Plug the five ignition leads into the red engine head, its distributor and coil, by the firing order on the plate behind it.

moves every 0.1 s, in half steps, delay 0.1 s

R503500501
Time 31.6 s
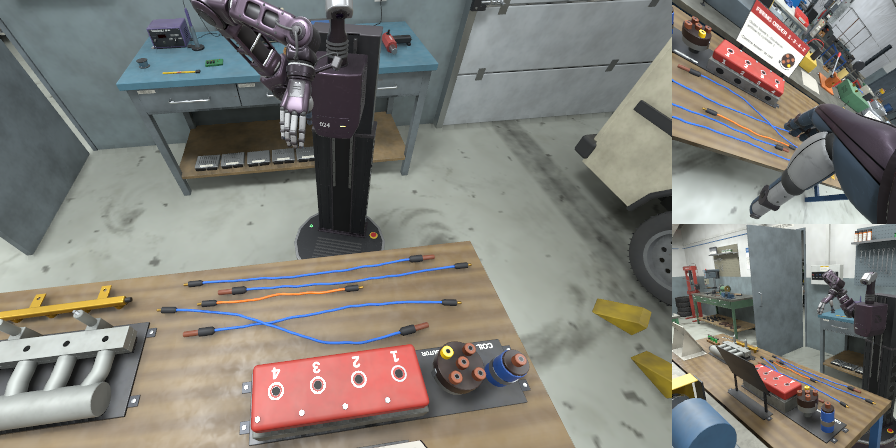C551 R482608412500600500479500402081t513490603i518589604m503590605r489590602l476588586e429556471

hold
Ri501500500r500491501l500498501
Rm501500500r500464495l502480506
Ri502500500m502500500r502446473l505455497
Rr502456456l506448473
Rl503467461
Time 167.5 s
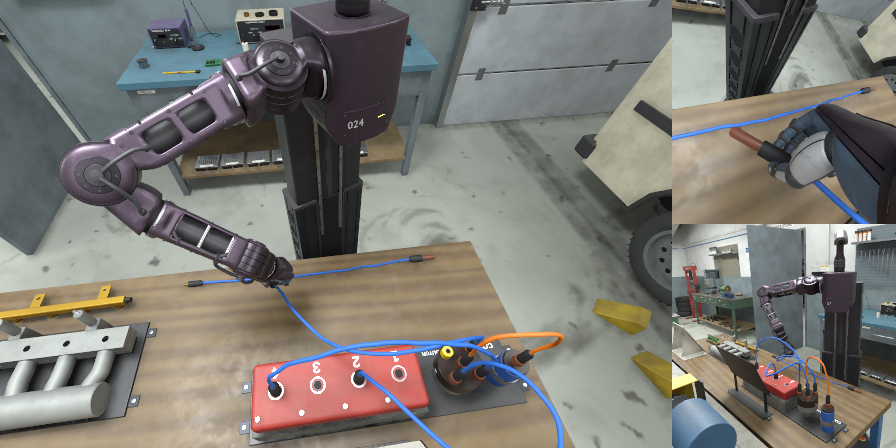C551 R460670343469594487569532565012t513527604i519552605m505552604r492534548l482534543e415574338

R533460466467516491500
R533464466467516491500
R534466463466516489500
R536470462466514489500
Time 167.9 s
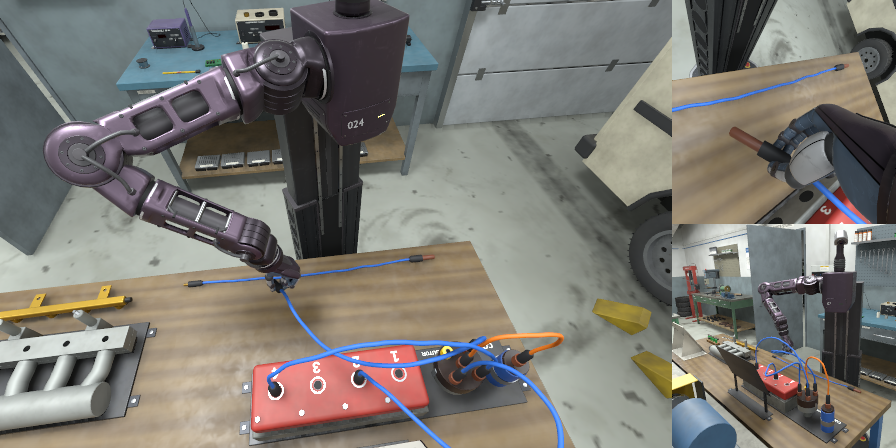C551 R466663336472592472577539550012t513527604i519552605m506551604r491535547l482535543e412570342

R535474460466512487500t500510497i500493498m499495498r500501499
R534476458465510485500
R533478457465508485500
R532480455465506485500i499494498r500501500
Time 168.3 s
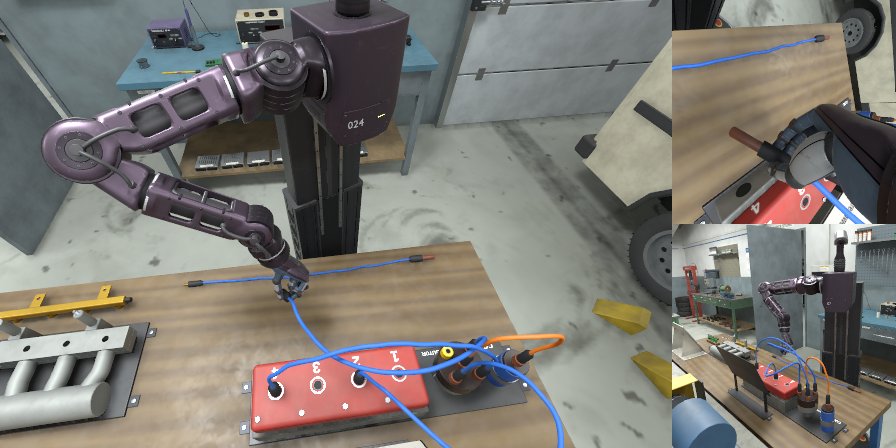C551 R473656326477584451586541531012t513527604i520552605m505551604r491535547l482535543e411569342

R533484452466504482500
R532488453467502480500
R531490451469500479500
R529492448468500477500
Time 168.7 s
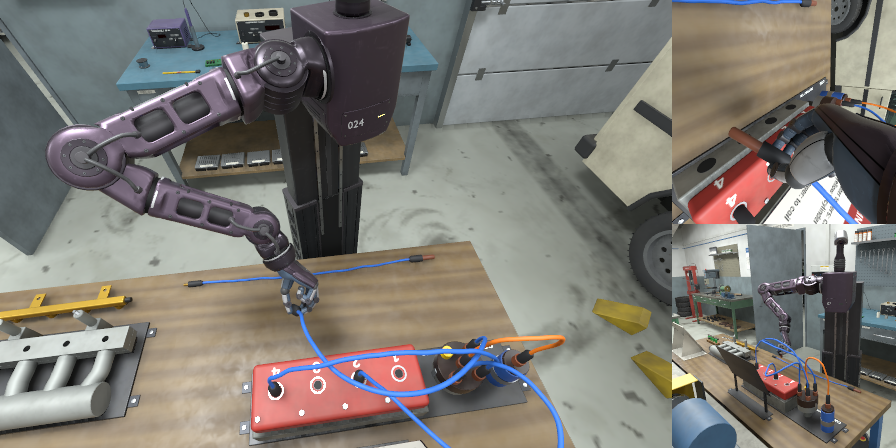C551 R480652316485573433592536518013t512526604i520552605m505551604r492536547l482535543e413571341

R526496445469498475500
R525500443472494471500t501513496
R522504442476492471500t501515496i499493498m500494498e515514485
R521506438478492470500t501512497i499494498m500495498
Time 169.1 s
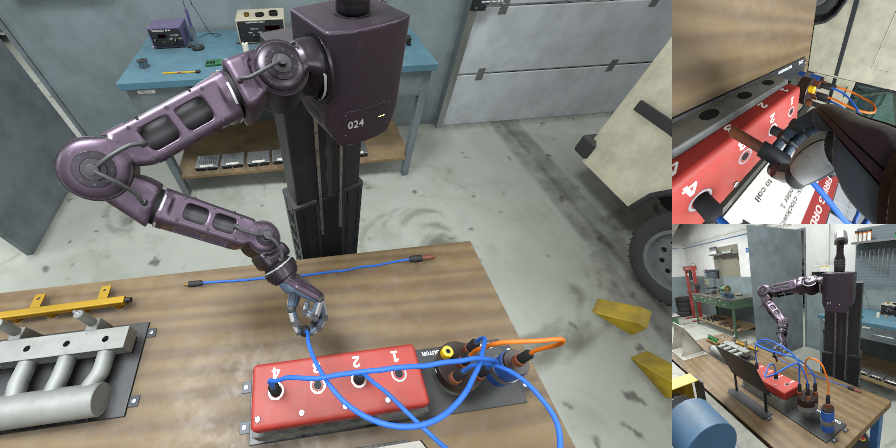C551 R485651305498559419597522514013t512526604i520552605m505551604r492536547l482535543e414574339

R521508434482490469500
R517510440488492473500t501512496i499493498
R512508449492494482500i499494498
R510504463496496491500
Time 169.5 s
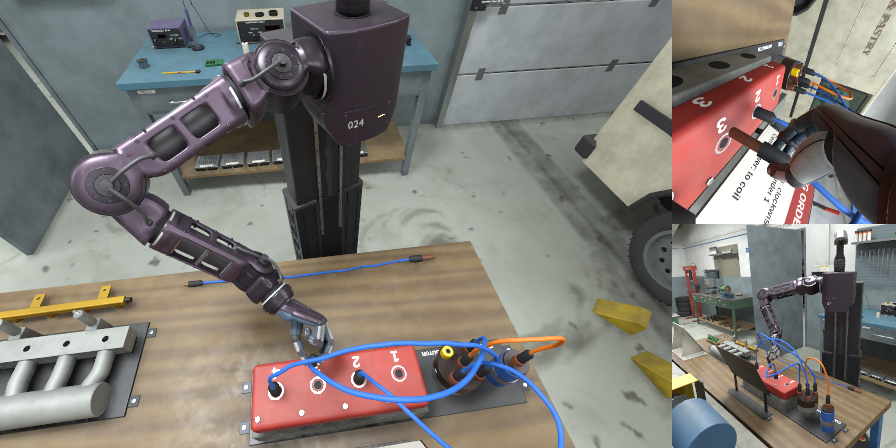C551 R489652293512549413598506517013t512526604i520552605m505551604r492536547l482535543e418578335

R506502484498498496500
hold
hold
hold
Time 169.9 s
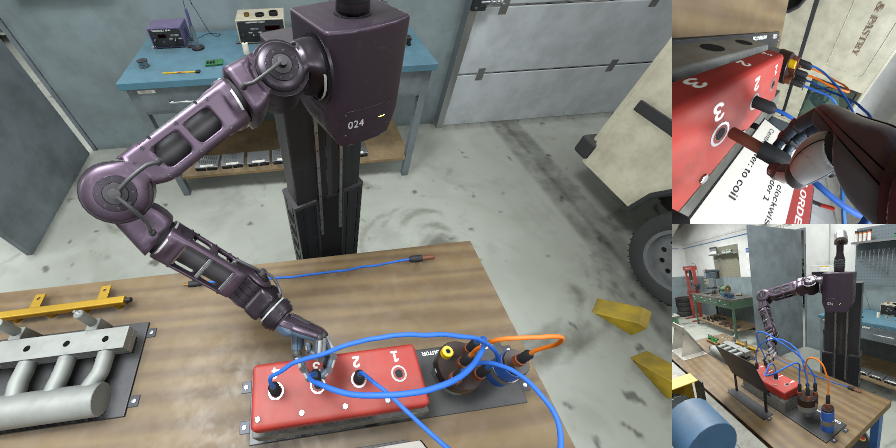C551 R490654286517546413598500519014t512525604i520552605m505552604r492536547l482535543e420580334

hold
hold
hold
hold
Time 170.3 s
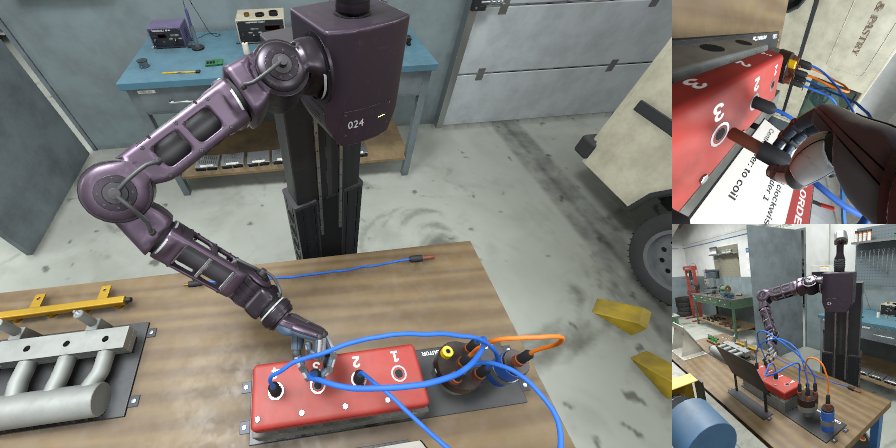C551 R490653287517545413598500519016t512524605i520553605m505553604r492536547l482535543e420580334

hold
R502504499492500501500
R502510499485500500500
R503514501480500500500
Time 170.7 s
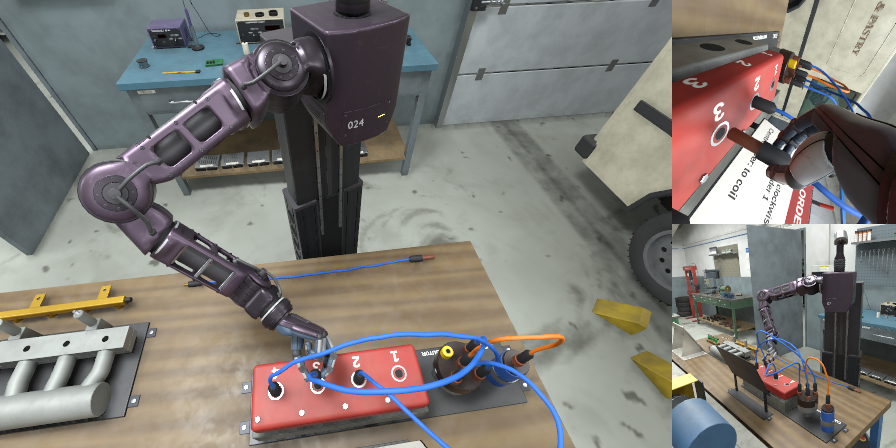C551 R490654286517544412598501519017t512524605i520553605m505553604r492536547l482535543e420581334

R503512503482500499500
R503510503487500501500
R503510501494500501500
R501512502
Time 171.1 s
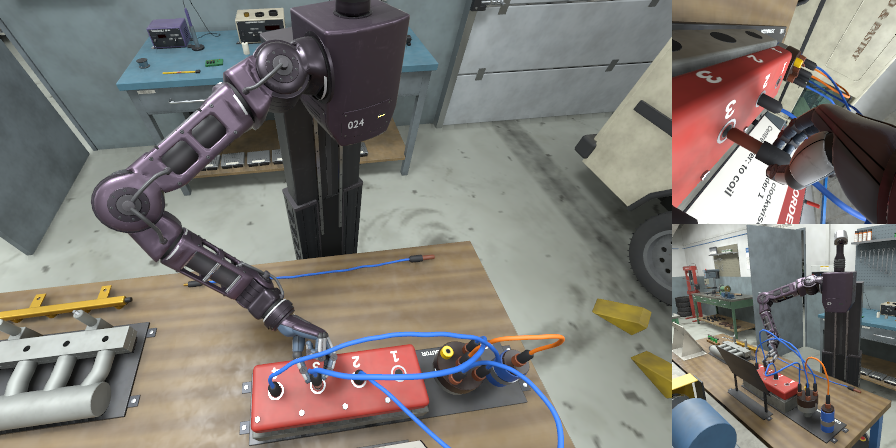C551 R490656286517533407598503519017t512524605i520553605m505553604r492536547l482535543e422585333

R501512502
hold
R503502501
hold
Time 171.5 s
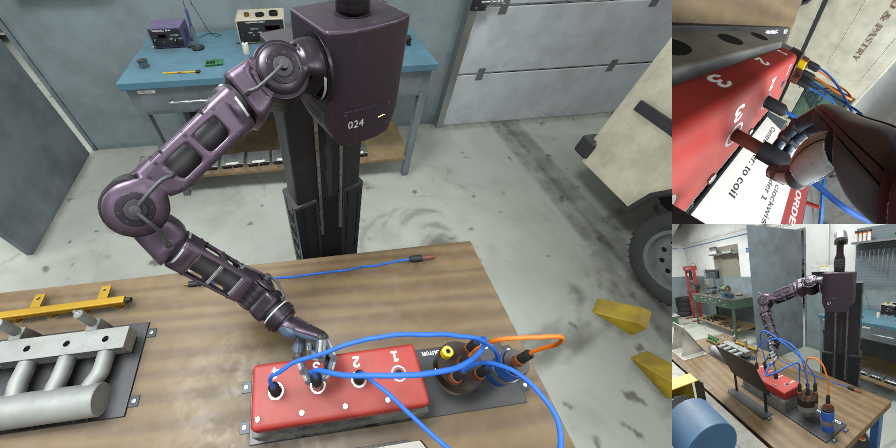C551 R490658286517533407598503519017t512524605i520553605m505553604r492536547l482535543e423586332

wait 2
R503506501t503525491i498488496m500489494r500500501
R501514502498500501500t505536482i497482493m499483491
R501522502t505539480i497480492m499482490
R500524500t505539479m499482490
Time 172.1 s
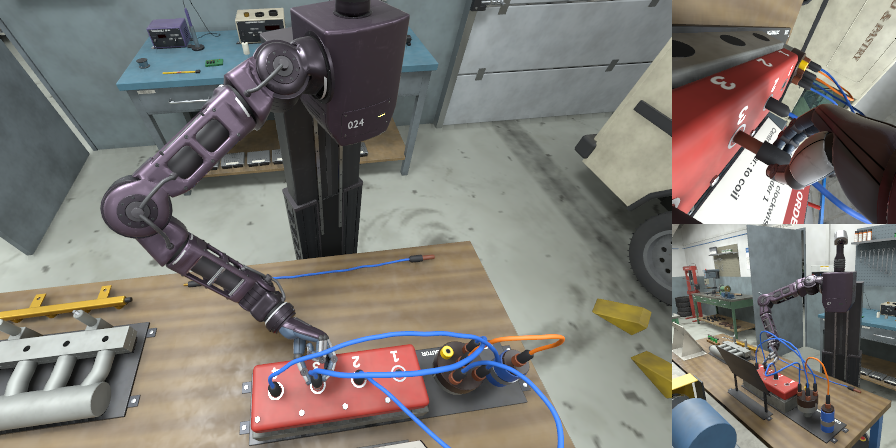C551 R490660286517532407598503519016t512524605i519553605m505552604r492536548l482535543e424587332

R498526501r500500499
R496530500t508543475i498478490m500480488
R496532500t508546470i497476488m496478487
R496536500t510549464i497474486m496476485
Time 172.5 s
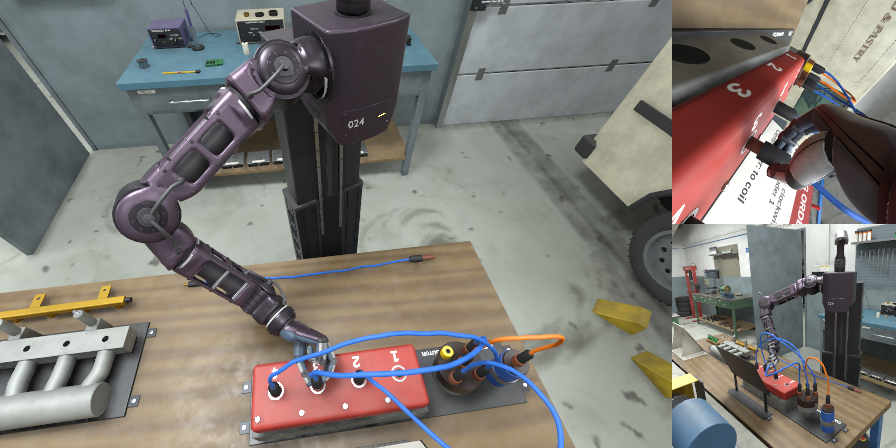C551 R490663286518531406598502519015t511524605i519552605m508552604r492536547l482535543e426590332

R495540498t511549463i498473486m498477487
R497534497501502502500
R495524498501502502500t510548464
R495522498
